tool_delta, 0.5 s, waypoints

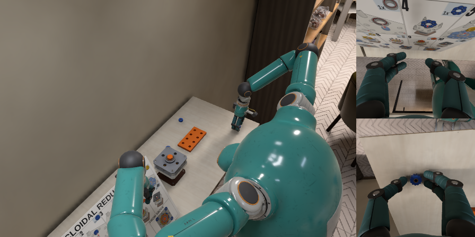R 294 1065 1070, -1 100 0, -58 -1 -81, 34, tips 0 -26 146, 12 24 147, -12 25 147. L -140 864 490, 1 100 0, 58 -1 81, 39, tips 0 29 145, 12 -27 147, -12 -27 147. Base. Camera 1082, -2 69 73, 100 2 0

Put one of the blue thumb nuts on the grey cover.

R500500502499500500490t500505500i500495500m500494500 L500500500500500500501t500500500i500500500m500501500 B500500500
